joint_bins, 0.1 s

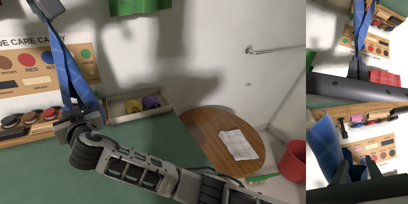R joints 38 -7 -62 91 -27 -58 54, 519 167 960, 90 39 -19, -40 92 0, 44. L joints 126 30 -88 100 73 -101 -97, 507 143 1227, 72 25 -64, -33 94 0, 2. Torso joints 377. Base. Head -10 37. Camera 126 -15 1265, 79 -14 -60, -17 -99 0

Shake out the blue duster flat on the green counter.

128 128 128 128 128 128 128 102 128 128 128 128 128 128 128 7 128 128 128 128 128 128
